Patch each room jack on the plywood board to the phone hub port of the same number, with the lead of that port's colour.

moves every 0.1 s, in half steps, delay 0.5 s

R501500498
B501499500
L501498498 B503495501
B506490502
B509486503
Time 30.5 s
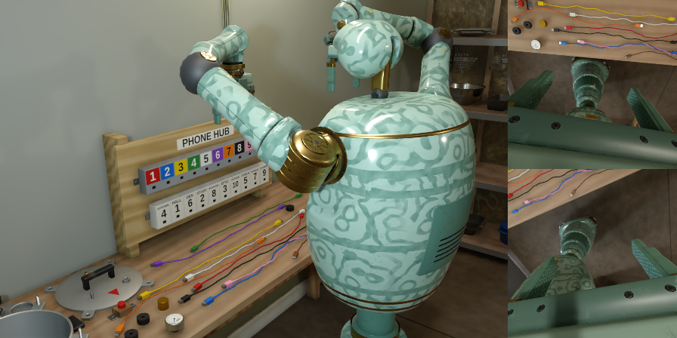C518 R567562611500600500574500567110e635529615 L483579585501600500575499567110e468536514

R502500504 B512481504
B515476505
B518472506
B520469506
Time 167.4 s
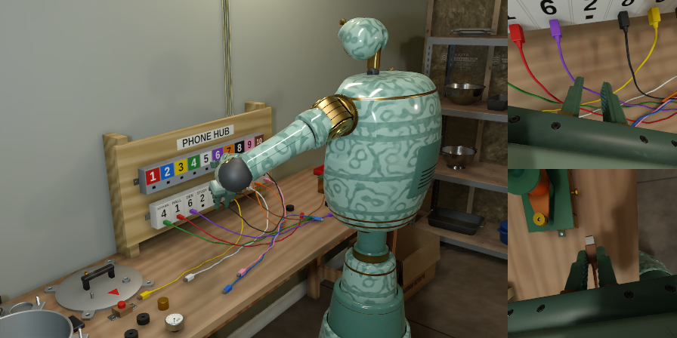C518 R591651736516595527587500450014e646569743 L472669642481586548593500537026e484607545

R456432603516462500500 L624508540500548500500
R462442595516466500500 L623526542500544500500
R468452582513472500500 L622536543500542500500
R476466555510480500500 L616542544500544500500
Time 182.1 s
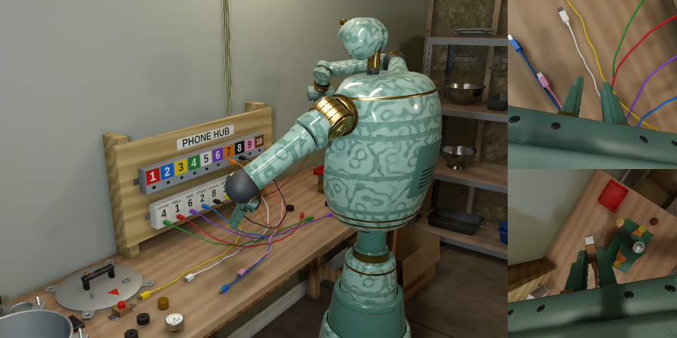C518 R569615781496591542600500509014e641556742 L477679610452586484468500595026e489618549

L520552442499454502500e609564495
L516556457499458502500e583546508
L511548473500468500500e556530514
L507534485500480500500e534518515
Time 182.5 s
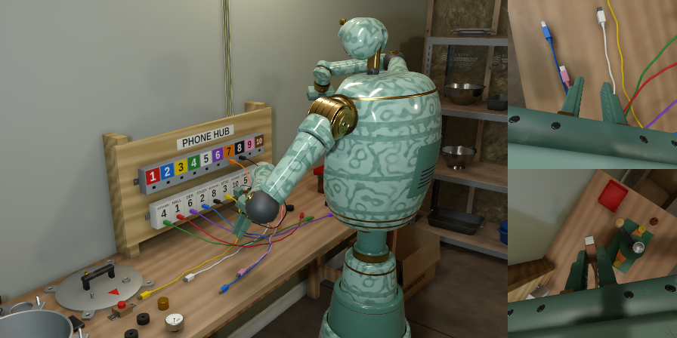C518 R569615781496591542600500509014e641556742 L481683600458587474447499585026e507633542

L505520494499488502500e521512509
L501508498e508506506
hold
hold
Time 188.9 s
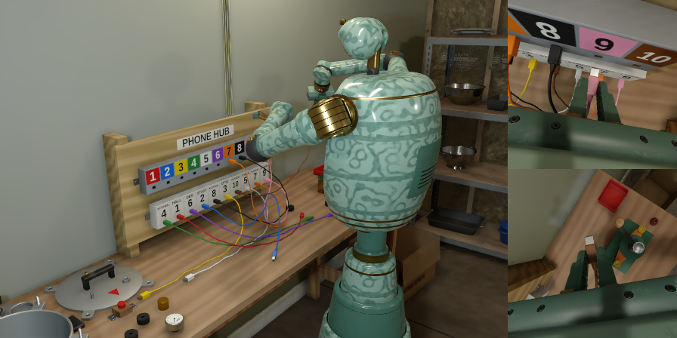C518 R569615781496591542600500509014e641556742 L500642711459585533564501577015e501612625

L493500505
L495502503
L493502505
L491502505
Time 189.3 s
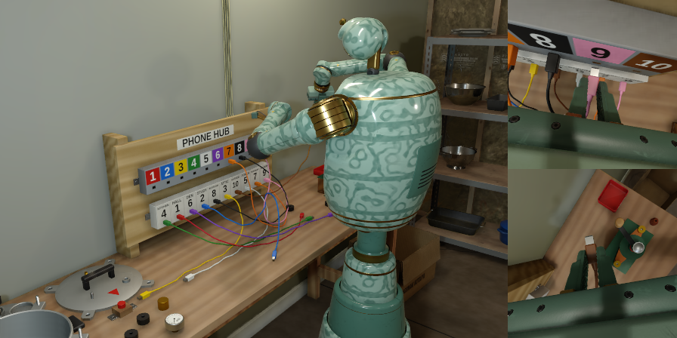C518 R569615781496591542600500509014e641556742 L497643713458586530565506576015e502610628

L489502507
L484502510
L482502513
L479502514
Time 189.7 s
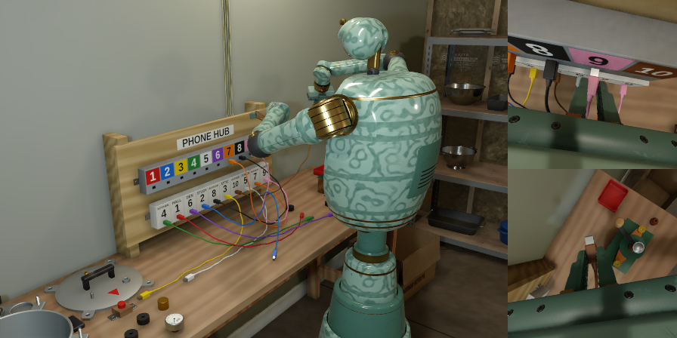C518 R569615781496591542600500509014e641556742 L496644714458585530565506575015e502609628

L476502517
L473502517
L472502519
hold
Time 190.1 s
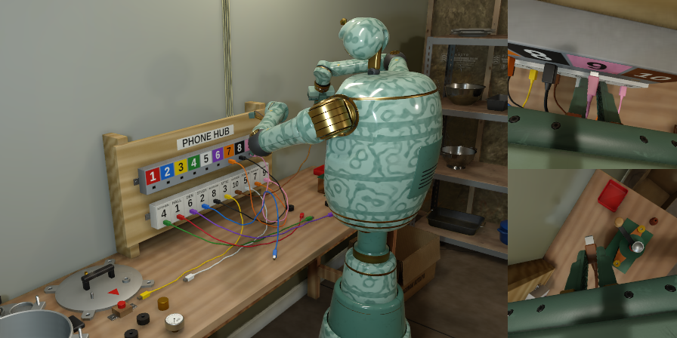C518 R569614780496591542600500509014e641556742 L495644715459586529566506575015e503608629

hold
hold
L488502506
L497502498
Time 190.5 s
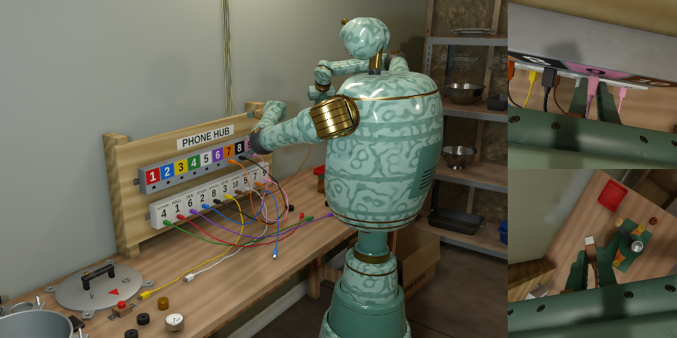C518 R570614780496590542600500509014e641556742 L494644716460587528566506575015e503607631

L500502497
hold
hold
hold
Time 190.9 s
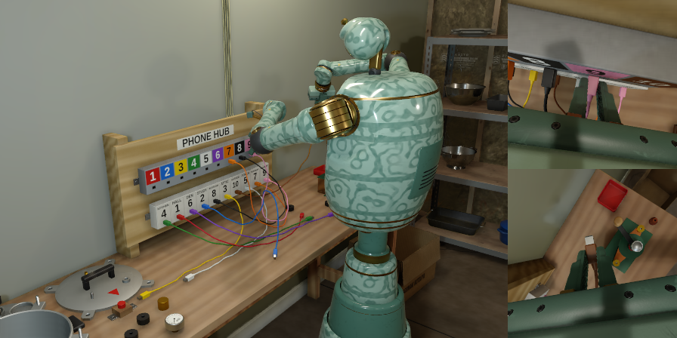C518 R570614780496591542600500509014e641556742 L494644716459587528566506575015e503607630

hold
hold
L500502497
L501502496
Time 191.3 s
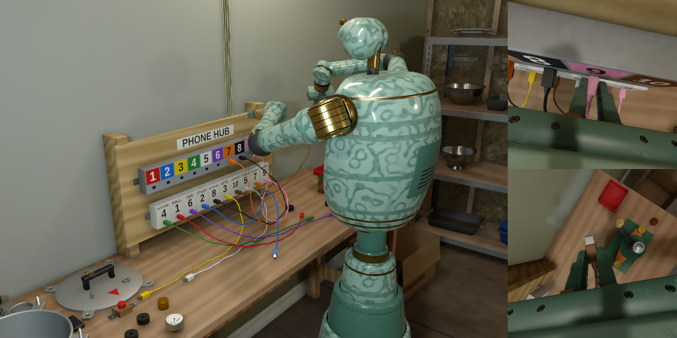C518 R569615781496591542600500509014e641556742 L494644716458586530565506575015e502608629

hold
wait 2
L501498498500500500500
hold
hold
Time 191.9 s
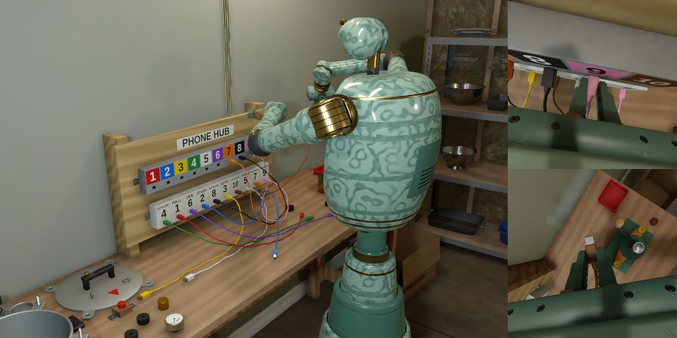C518 R569615781496591542600500509014e641556742 L494644716458586530565505575015e502609629

hold
L501498498500500500512
hold
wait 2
L502496497
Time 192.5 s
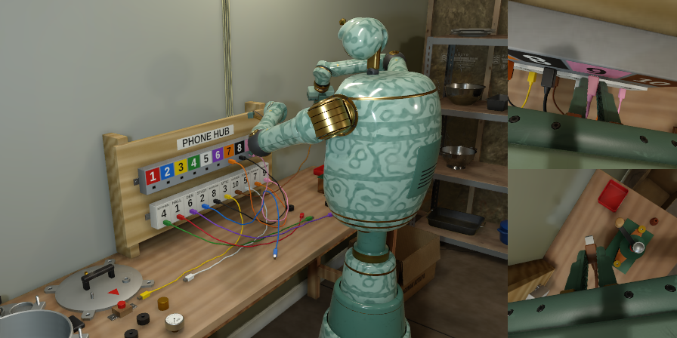C518 R569615781496591542600500509014e641556742 L494644716458586530565505575015e502609629

L507490491499500502500
L516478480
L530464465498498499500
L543460442497494495500
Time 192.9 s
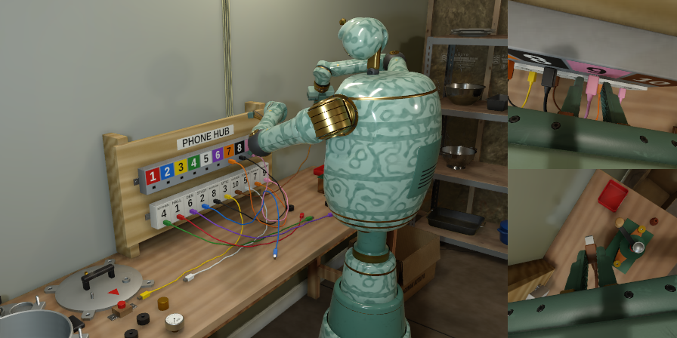C518 R569615781496591542600500509014e641556742 L494644716458586530565505575027e502609629

L550476412493490489500e481518469
L547494389491486485500e451494453
L542504377491484483500e424452442
L531508371489484481500e416426436
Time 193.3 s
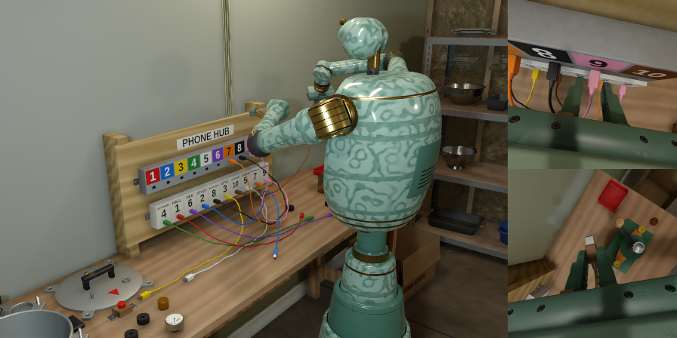C518 R569615781496591542600500509014e641556742 L498639712458586530565506576027e501609628

L522510367489482478500e428436427
L515510372489482478500e446460424
L509508389489486481500e460478428
L506506413491488485500e472488439
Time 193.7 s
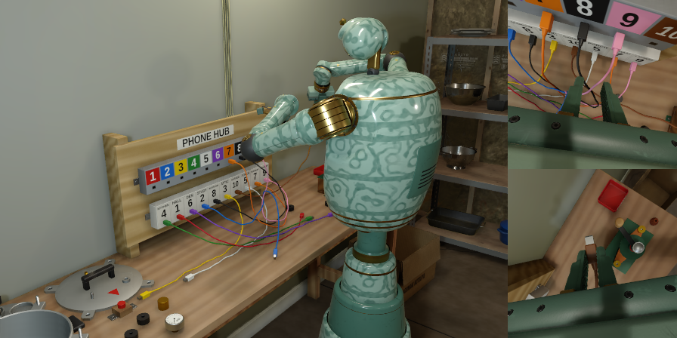C518 R569615781496591542600500509014e641557742 L507636691464590523559503581027e492608618

L503504441495492491500
L502502466497494495500
L501502483
hold
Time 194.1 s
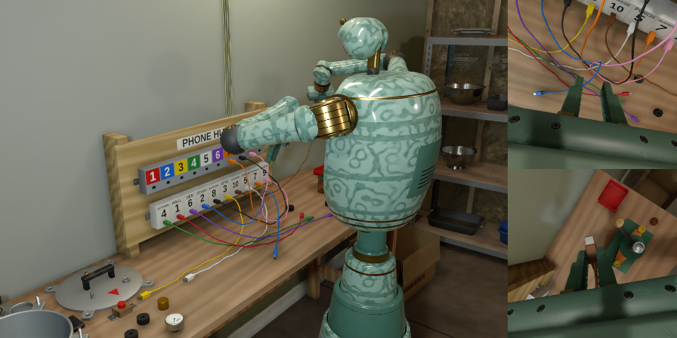C518 R569615781496591542600500509014e641556742 L511638665474595515550500586027e480599602

hold
hold
hold
R500498497 L498498499 B500499500
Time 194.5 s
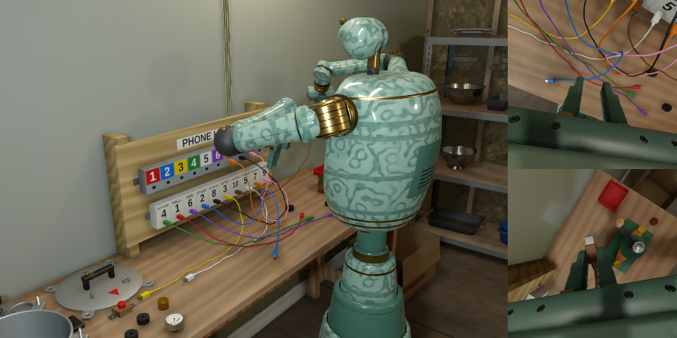C518 R569615781496591542600500509014e641556742 L511639657478597512546500589027e477598596

R497498495 L498498496 B500498500
R495500493 L495500493 B500496500
R495500491 L493500492 B500495500
R493500489 L493500489 B500493500
R492498488 L492498488 B500492500
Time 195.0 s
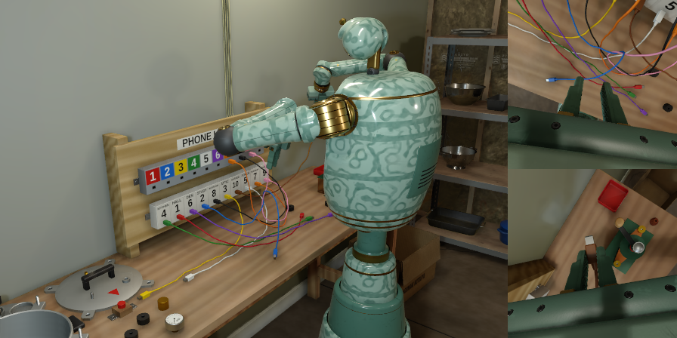C518 R569615781496591542600500509014e641556742 L511639657478597511546500589027e477597596

R488498486 L488498486 B500491500
R487500484 L488500483 B500490500
R487500482 L487500482 B500489500
R485498480 L487498482 B501488500
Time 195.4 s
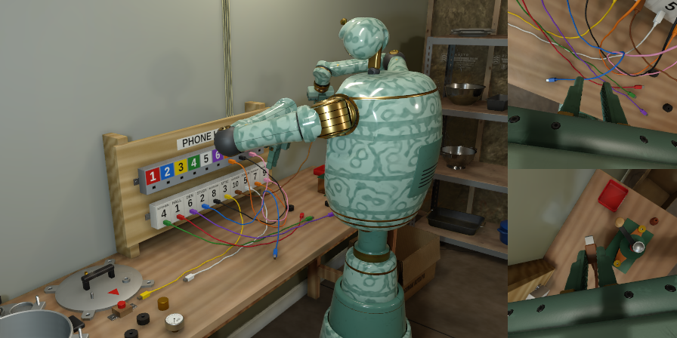C518 R569615781496591542600500509014e641556743 L511639657478597511546500589027e478597595

R483498479 L485498480 B501487500
R482500478 L482500478e498510468 B500486500
R483500476 L480500477 B500485500
R483498473 L482500475500500500500 B500485500
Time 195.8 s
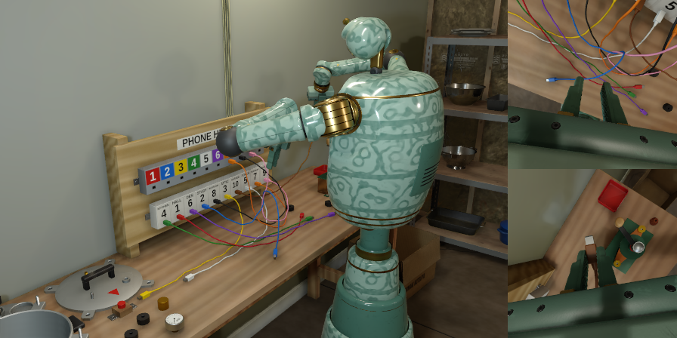C518 R569615781496591542600500509014e642555747 L511639656478597511546500589027e480597594

R482498475 L482500475 B500484500
R479500475 L479500475 B500484500
R477500474 L480498474 B500483500
R478500473 L478498473 B500483500
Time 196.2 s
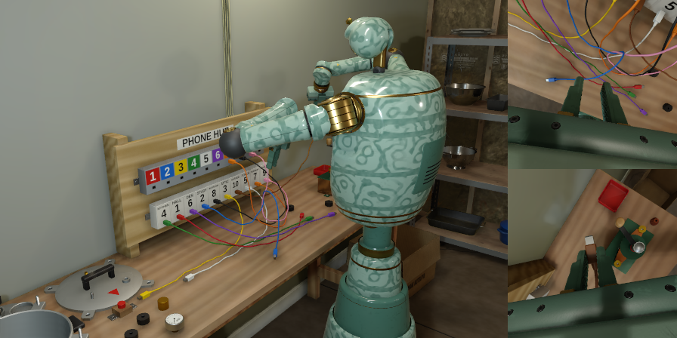C518 R569615781496591542600500509014e642554752 L511639657478597511546500589027e483599592

R480498471 L478498473 B501483500
R480498474 L480500474 B501483500
R477500474 L479500475e504506463 B500483500
R480500474 L477500474 B500483500
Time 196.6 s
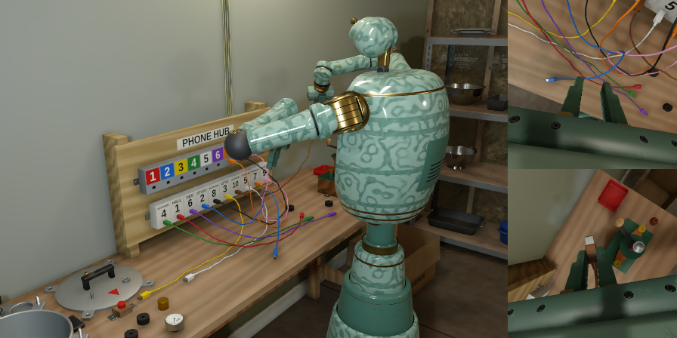C518 R569615781496591542600500509014e642553757 L511639656478597511546500589027e487599589

R481498472 L481500472 B500483500
R480498474 L480498474500500500500 B500484500
R480500477 L480500477 B500485500
R482500478 L480500477 B500485500
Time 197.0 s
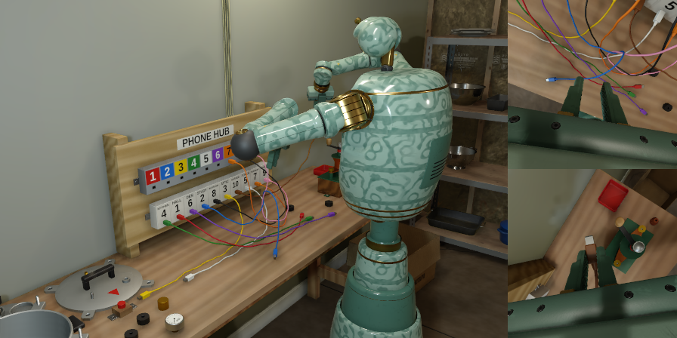C518 R569615781496590542600500509014e642552762 L511639657478597511546500589027e492599586

R482500478 L482500478 B500486500
R483498479 L485498480 B500487500
R485498480 L487498482 B501487500
R487498482 L487500482 B501488500
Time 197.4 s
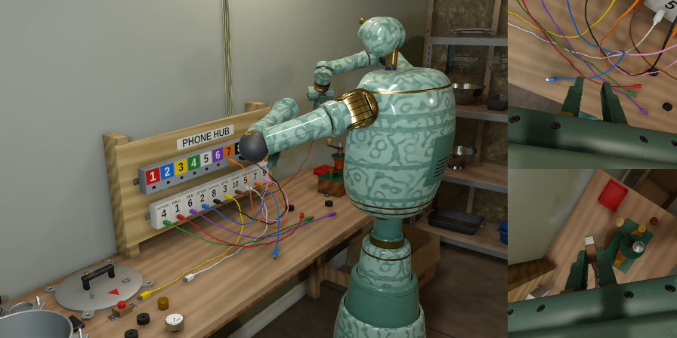C518 R569615781496590542600500509014e641551766 L511639657478597511547500589027e498598583

R487500484 L487500484 B500490500
R488500486 L488500486 B500491500
R491498485 L490500484 B500492500
R492498488 L493500489 B500493500
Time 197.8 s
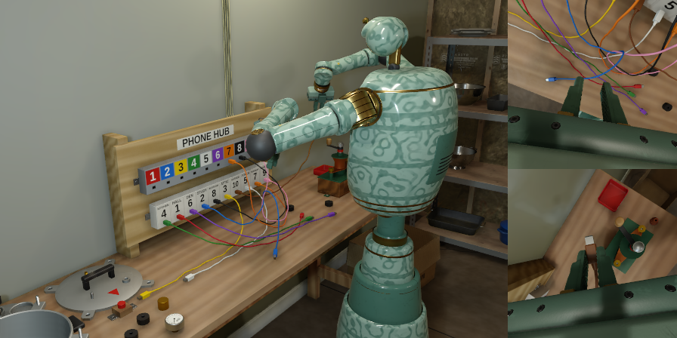C518 R569615781496590543600500509014e640550770 L511638657478597511546500589027e503597582

R493500492 L493498492 B500495500
R495500493 L495498493 B500496500
L497500495 B500497500
hold
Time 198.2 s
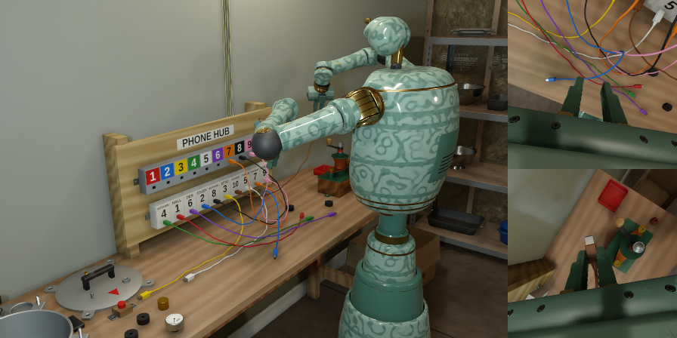C518 R569614781496590543600500509014e640550772 L511639657478597511546500589027e507596581

R501498498
hold
hold
L501498498
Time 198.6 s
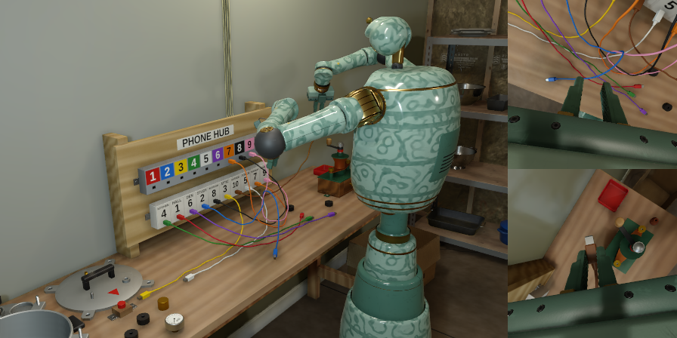C518 R569615781496590543600500509014e640550773 L511639657478597511547500589027e509595580

hold
hold
L501506496500494500500
L500512490503488500500
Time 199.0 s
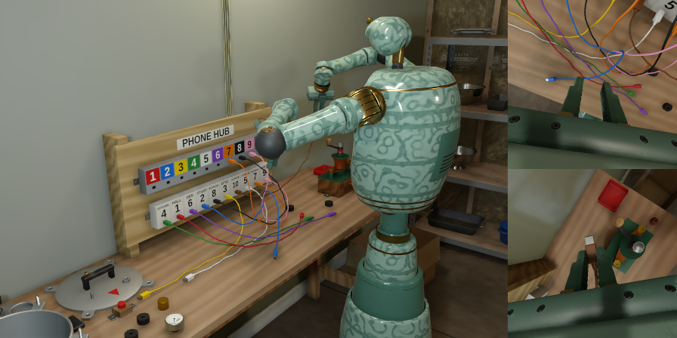C518 R569615781496590543600500509014e640550773 L511639657478597511546500589027e509595580

L500520484503482500500
L500528477503476500500
L498540470504464501500
L497552462506454499500
L498562455507446501500
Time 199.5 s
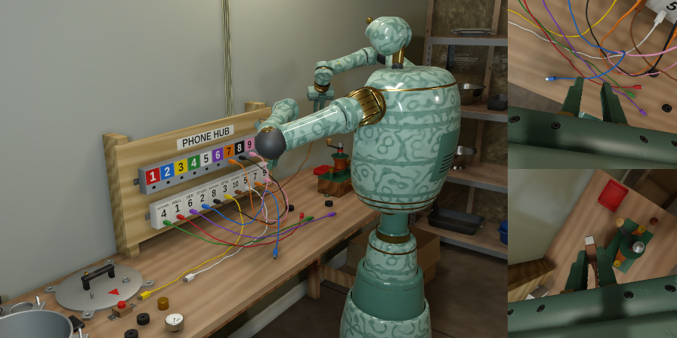C518 R569615781496590542600500509014e640550773 L511640656478597511543499590027e509595579

L497568449509440502500
L497572446509436502500
L498572445508436503500
L498572445506436505500
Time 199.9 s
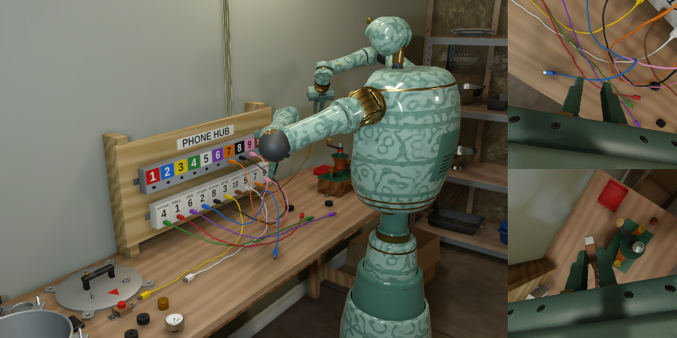C518 R569615781496590542600500509014e640550773 L511648650476597508518496598027e512596574

L497568449506438505500
L500552462505454504500
L502532478503472502500e513520493
L502522488503480502500e530544485
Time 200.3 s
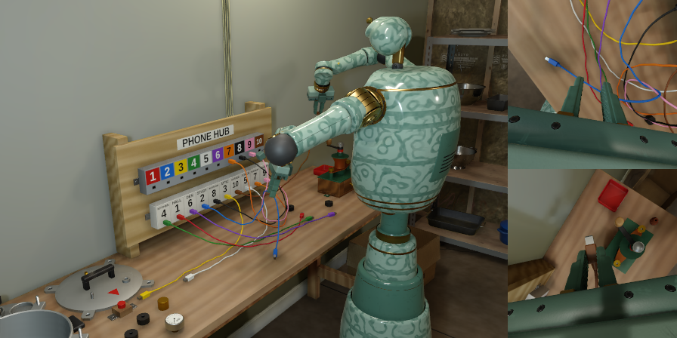C518 R569615781496590542600500509014e640550773 L510664639472596501473491596027e516598567

L503522490503482502500e549566480
L502522484500482503500e560574479
L501522480500480503500e561566485
L505532481502474504500e581582488
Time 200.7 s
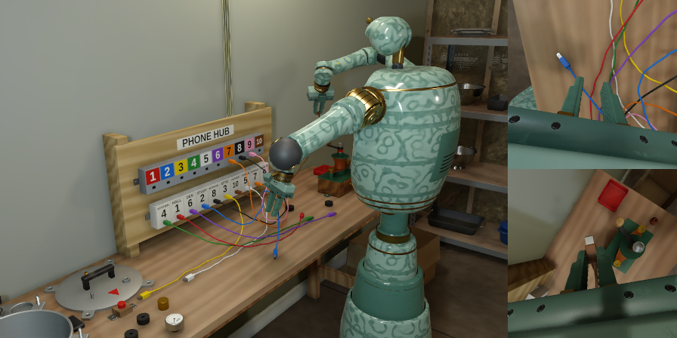C518 R569615781496590543600500509014e640549773 L510675631470595495442486580027e519601565

L511548476503462505500e617606498
L519554469503458505500e627602507
L521548471501462506500e608576515
L518536481499472504500e578550518
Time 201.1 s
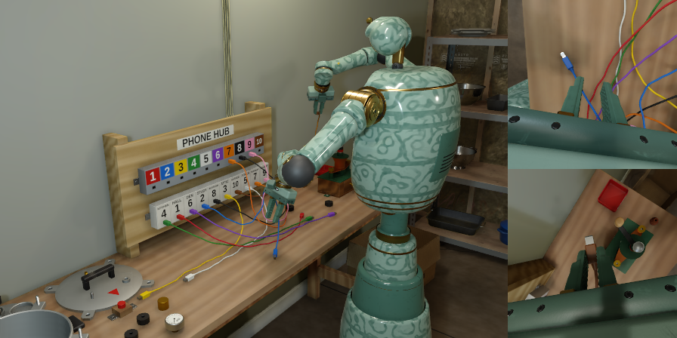C518 R569614781496590542600500509014e640549773 L510680627470595492431484571027e531614561

L512524492500482503500e549530516
L505514497500492503500e527514508
L501504498
hold
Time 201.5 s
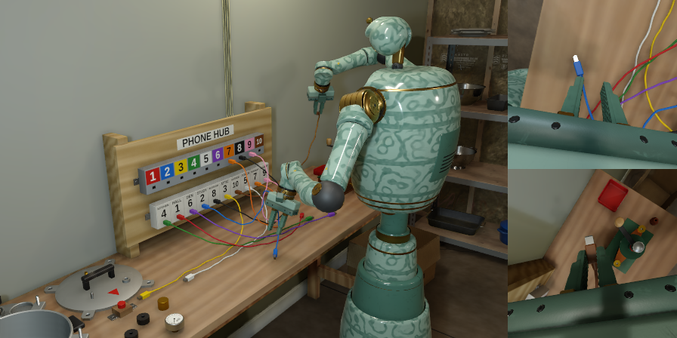C518 R569615781496590542600500509014e640550773 L513691621470594485415481549027e554634562

L502500501500500500500
hold
L500500500498498499504
L498504499498498496500e507510511
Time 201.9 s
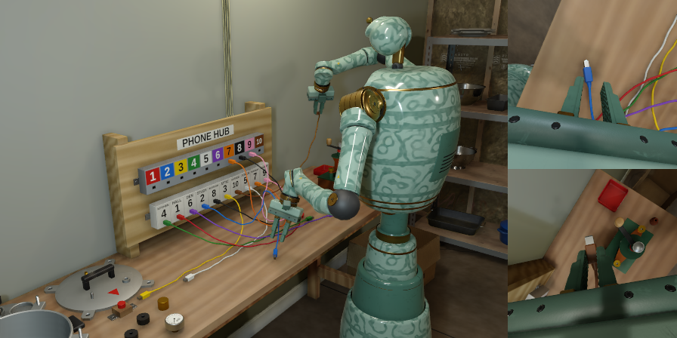C518 R569614781496590543600500509014e640549773 L515694620470594482411480542027e561637564

L495510496498496493500e515520520
L495518493497492488500e521528532
L493524492494490485500e520532542
L493528492494492485500e521530545
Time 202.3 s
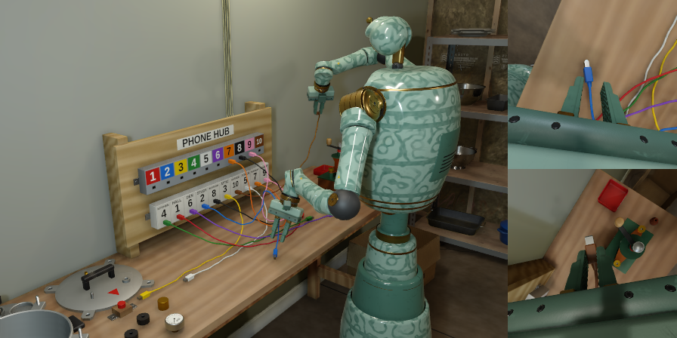C518 R569615781496590543600500509014e640549773 L515694620471594482411480541029e561638564

L497530495496494489500e517524537
L500530497e513514523
L498526499498498499500e510508513
L500520497e510506510
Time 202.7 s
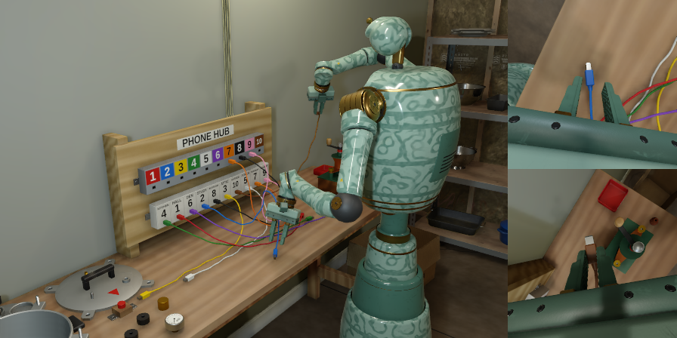C518 R569614781496590543600500509014e640550773 L514698619480595478408489537031e565643571

L500514500e509504507
Le506502502
hold
hold
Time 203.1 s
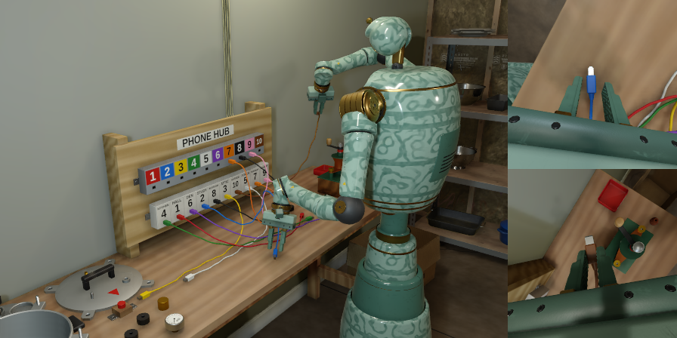C518 R569614781496590543600500509014e640549773 L513704618486596475406495534031e568647576

L501498498500500500470
hold
hold
hold
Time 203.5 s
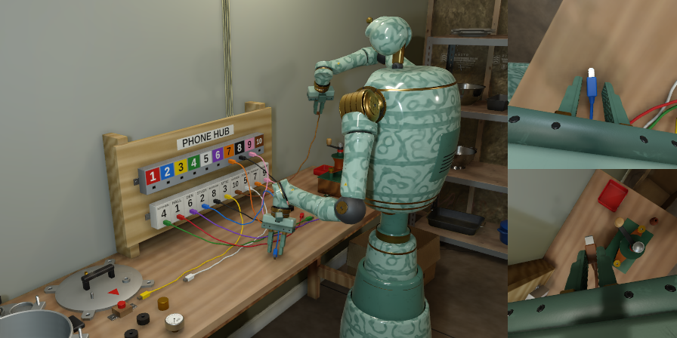C518 R569615781496590543600500509014e640550773 L513706618486596475406495534031e569647578

hold
hold
hold
hold
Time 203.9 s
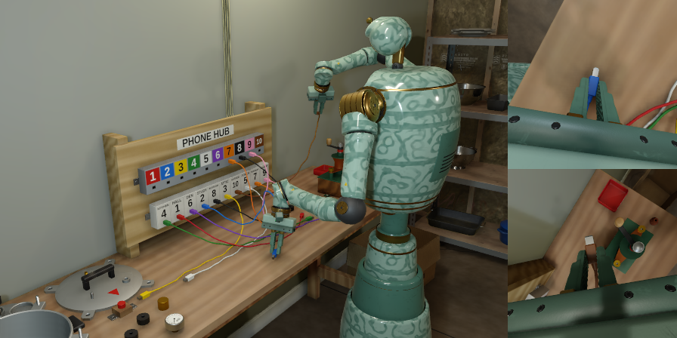C518 R569615781496590543600500509014e640549773 L513706618486596475406495534013e569647577

L502490501500504497500e505504507
L500476500498508496500e512508514
L499454502496516492500e521516532
L496438499492522488500e524522553
L490432500487532484500e510522559
L482434501484542485500e498520570
L469442501481550485500e488518572
L460452502480556484500e481514572
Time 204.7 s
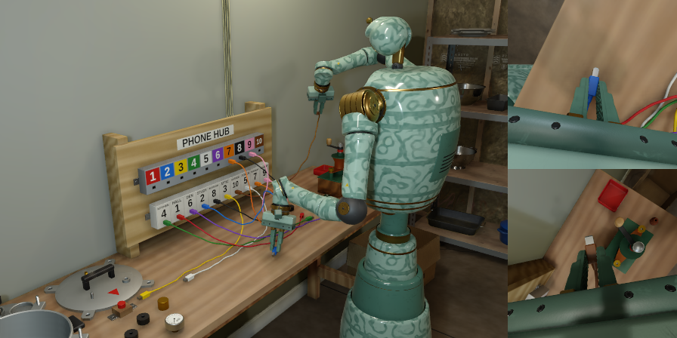C518 R569615781496590543600500509014e640550773 L513701618488596475408498540013e571649581

L456456501477558484500e477508564
L455456502474560487500e473502547
L455456502475560490500e469498524
L455456502475560493500e466494504
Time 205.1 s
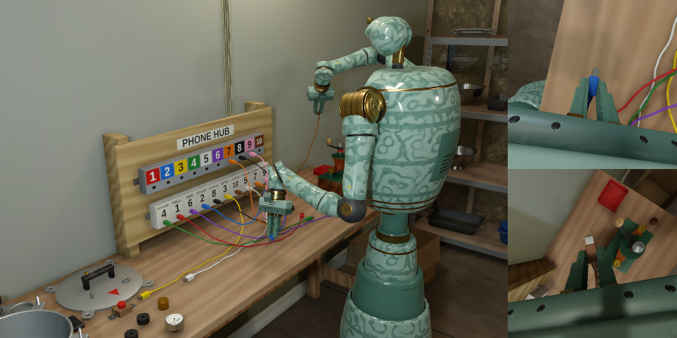C518 R569615781496590543600500509014e640549773 L509688618490595469424513564012e572653594

L455456502474560494500e464492487
L455458502474560497500e464490474
L452456503472558500500e462486464
L449452503472558503500e460482458
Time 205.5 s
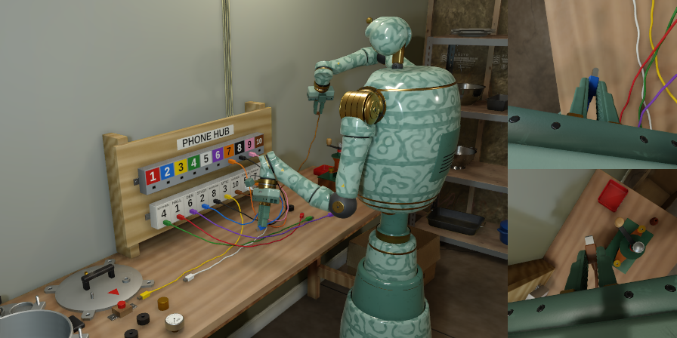C518 R569615781496590543600500509014e640550773 L500679618484590459461533586012e566654604

L445448502469556506500e448474446
L438442501466554511500e433460434
L431434504462552516500e418440427
L427430505461550517500e410422423
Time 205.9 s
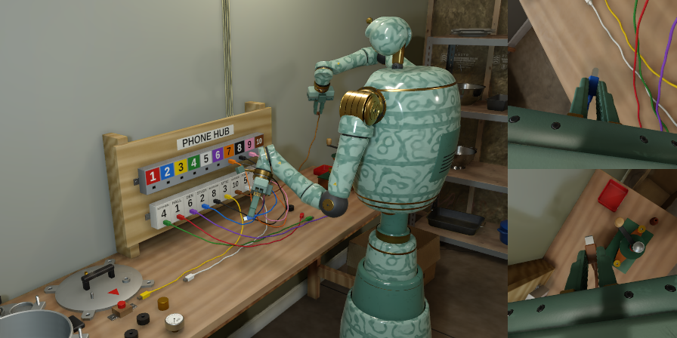C518 R569615781496590542600500509014e640550773 L489669619466581452501551586012e558652600

L425430504463548521500e410406423
L421430503464548525500e418394427
L411440506465544531500e428392443
L403456507464540535500
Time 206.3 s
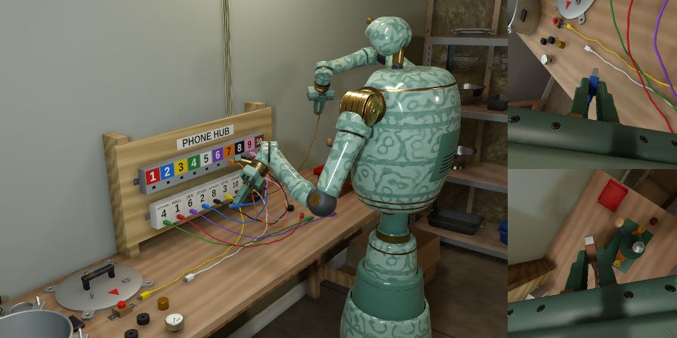C518 R569614781496590543600500509014e640549773 L476657620441565452527572564012e544644587

L397484507467530535500
L397506507470522535500
L407514511476516530500
L425514514481512523500
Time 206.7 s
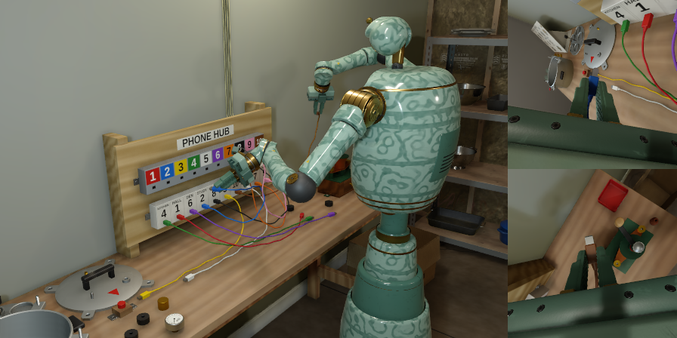C518 R569614781496590543600500509014e640550773 L459643621417539461528591531012e527623573

L448508514489508514500
L470504515
L487500510500502503500
L496500505502500501500
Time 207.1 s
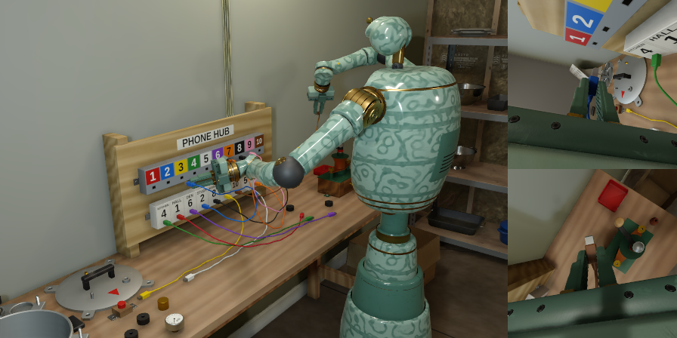C518 R569615781496590543600500509014e640549773 L437642622405509471508600506012e520617576

hold
hold
L495500509
L491502518
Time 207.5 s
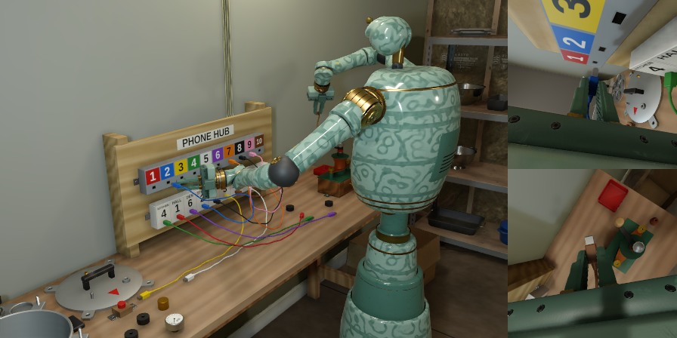C518 R569615781496590543600500509014e640549773 L429643625404501474501600500012e518618581

L490504523
L490504523
L492502514
L494500508
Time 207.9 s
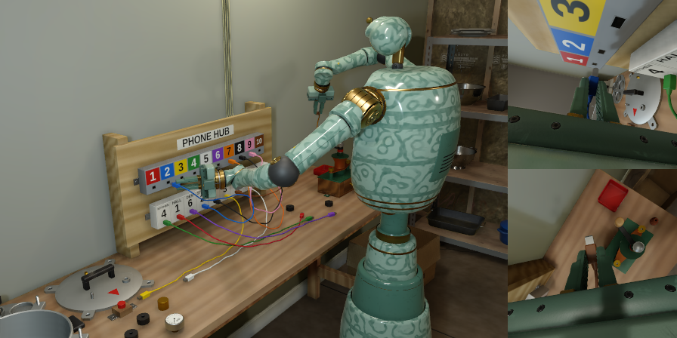C518 R569614781496590543600500509014e640549773 L429643626404502473501600500012e518618582

L493498502
L493498502
L493500505
L492500507
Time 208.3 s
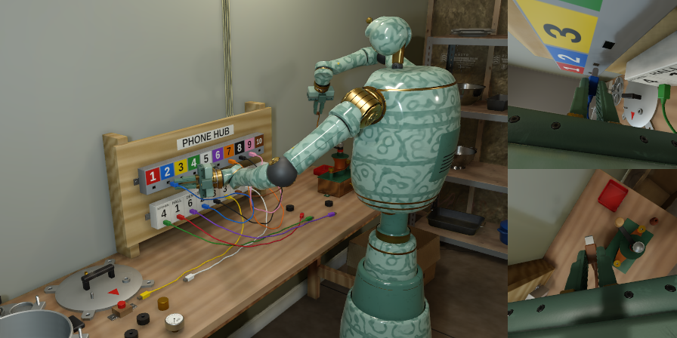C518 R569615781496590543600500509014e640549773 L426644630404502473502600501012e517620587

L490500510
L486500512
L484500513
L482500513
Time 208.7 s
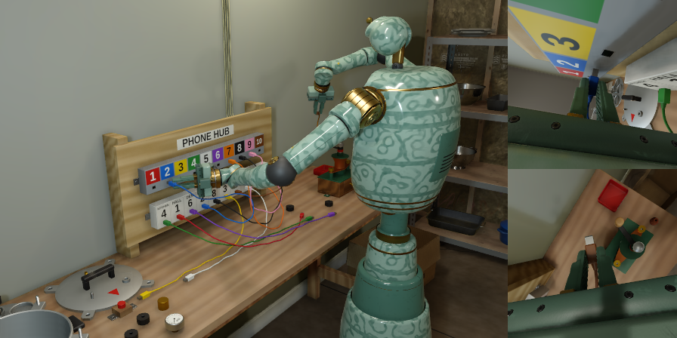C518 R569614781496590543600500509014e640549773 L425644630404501473501600500012e517620589

L479500517
L478500515
L482500513
hold
